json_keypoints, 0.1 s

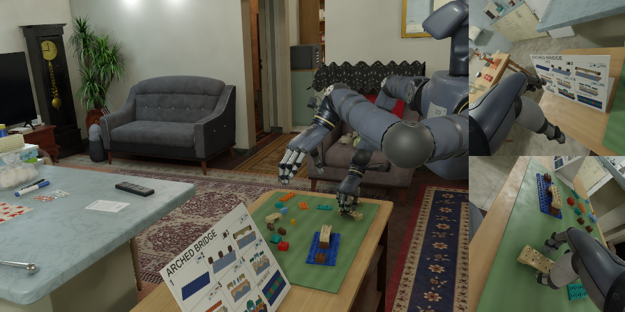R 295 -393 39, 3 4 -100, 66 75 5, 40, tips 15 19 124, 24 74 125, 6 75 125, -10 40 66, -21 39 59. L 532 162 395, 0 0 -100, -91 -42 0, 96, tips 15 12 123, 21 -106 124, 4 -106 125, -13 -107 122, -28 -104 102. Base. Camera 628 1285 792, 7 -96 -29, -100 -5 -6
{"right": {"points": [291.0, -398.3, 159.1, 274.5, -415.7, 37.8, 314.5, -370.7, 40.8], "thumb": [14.9, 19.2, 124.1], "index": [23.8, 73.9, 124.9], "middle": [6.5, 75.0, 124.8], "ring": [-9.6, 40.2, 65.6], "little": [-20.9, 38.9, 59.4]}, "left": {"points": [531.6, 161.9, 515.0, 479.2, 137.1, 395.0, 584.3, 186.3, 395.0], "thumb": [15.1, 12.0, 123.1], "index": [21.1, -105.7, 124.2], "middle": [4.0, -106.2, 125.3], "ring": [-12.5, -106.9, 121.5], "little": [-28.1, -104.4, 102.2]}, "base": [0.0, 0.0, 0.000]}

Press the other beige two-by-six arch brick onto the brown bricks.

{"right": {"points": [290.9, -398.4, 153.0, 276.1, -413.8, 31.8, 312.4, -373.0, 34.5], "thumb": [14.9, 22.2, 124.1], "index": [23.8, 70.3, 124.9], "middle": [6.5, 71.0, 124.8], "little": [-21.5, 39.0, 59.0]}, "left": {"points": [531.8, 161.8, 515.0, 479.3, 137.1, 395.0, 584.4, 186.3, 395.0]}, "base": [0.2, -0.1, 0.000]}
